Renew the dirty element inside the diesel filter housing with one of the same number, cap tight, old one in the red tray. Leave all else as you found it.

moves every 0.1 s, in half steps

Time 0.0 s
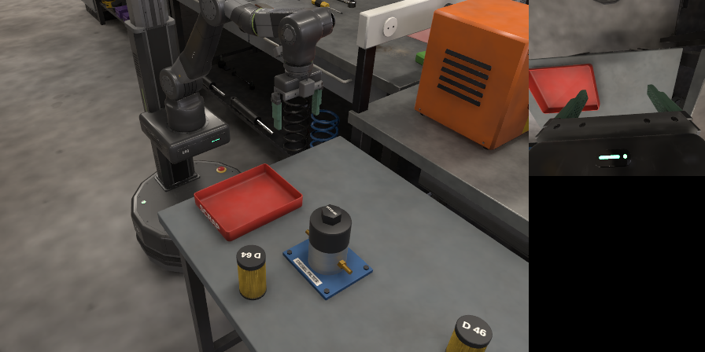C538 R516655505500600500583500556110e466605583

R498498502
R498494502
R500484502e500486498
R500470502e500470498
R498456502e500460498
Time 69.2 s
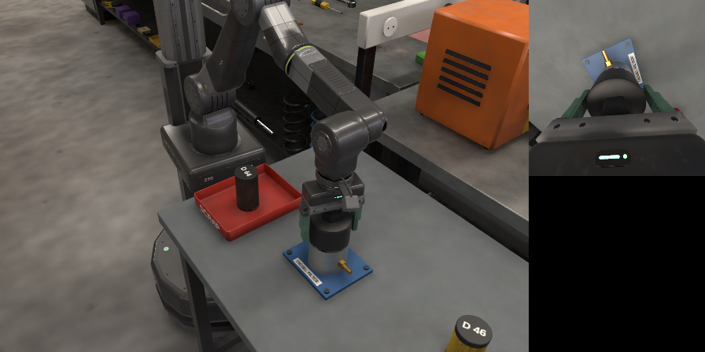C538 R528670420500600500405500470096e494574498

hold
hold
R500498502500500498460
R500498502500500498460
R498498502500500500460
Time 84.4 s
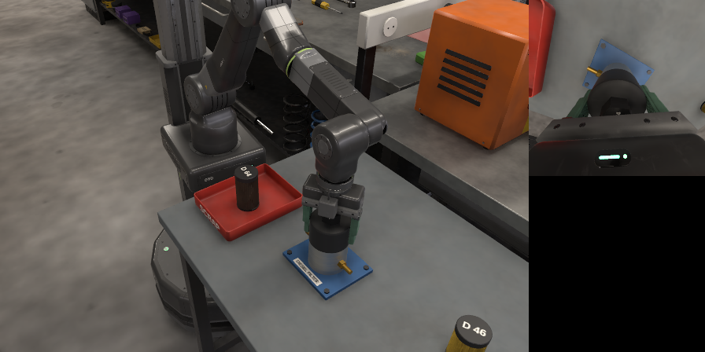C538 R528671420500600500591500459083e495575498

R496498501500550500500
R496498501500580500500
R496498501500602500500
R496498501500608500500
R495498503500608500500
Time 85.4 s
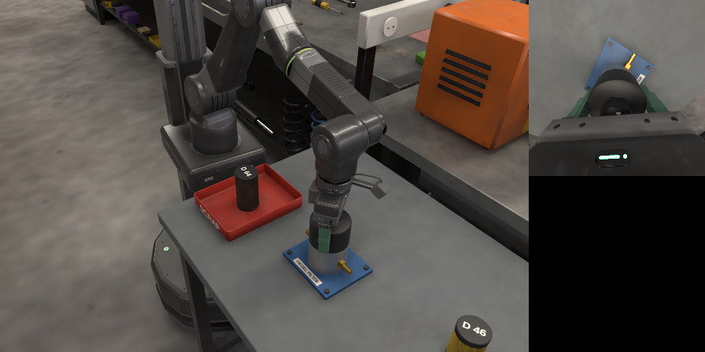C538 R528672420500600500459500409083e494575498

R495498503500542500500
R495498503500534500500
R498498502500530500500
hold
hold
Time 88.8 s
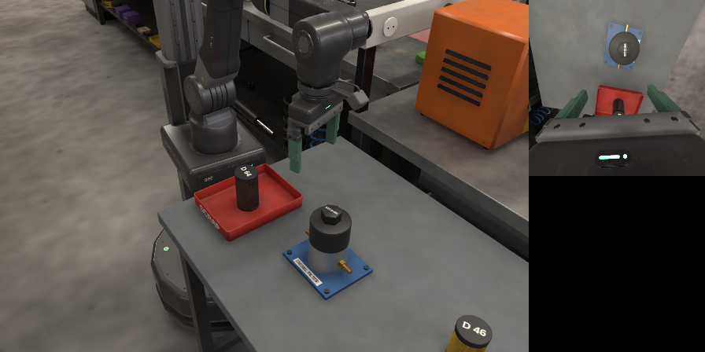C538 R520632435500600500436500423110e481559518

done
